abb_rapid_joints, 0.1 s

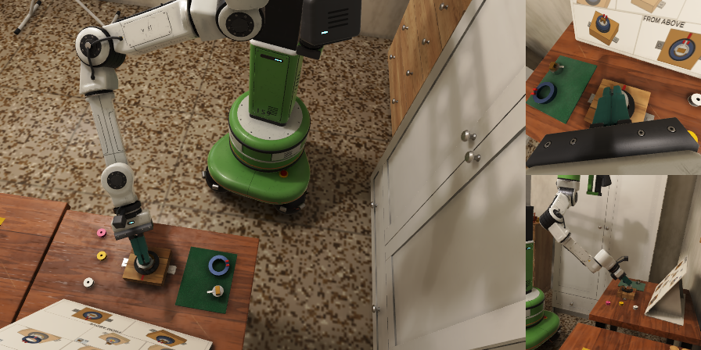R joints 72 76 -133 94 -25 3 -90, 850 -84 81, 59 48 -65, 63 -78 0, 4. Torso joints 511. Base. Camera 1076 277 1062, -51 -12 -85, -32 95 5
MoveAbsJ [71.9,76.3,-132.8,93.6,-24.5,2.9,-89.6], vmax, fine, tool0;
g_MoveTo 4.3;
Set_torso [511.1];
Set_base [0.0,0.0,0.0];

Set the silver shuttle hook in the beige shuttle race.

MoveAbsJ [71.9,75.9,-132.6,92.8,-24.6,3.9,-90.1], vmax, fine, tool0;
g_MoveTo 0.4;
